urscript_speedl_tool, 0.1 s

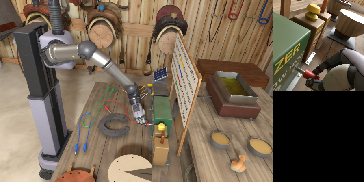R 98 695 765, 46 88 -4, -9 0 -100, 3, tips 13 29 105, 13 50 105, 5 38 54, -8 36 48. Base. Camera 759, 4 54 84, 100 -7 0

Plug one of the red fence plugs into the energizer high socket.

speedl(in_tool([0.026, -0.005, 0.012, 0.00, 0.00, 0.00]), a=5)
rq_move(255)
set_thumb([0.003, 0.028, -0.013])
set_index([0.000, -0.033, -0.021])
set_middle([0.000, 0.000, 0.000])
set_ring([0.000, 0.000, 0.000])
set_base([0.000, 0.000, 0.00])
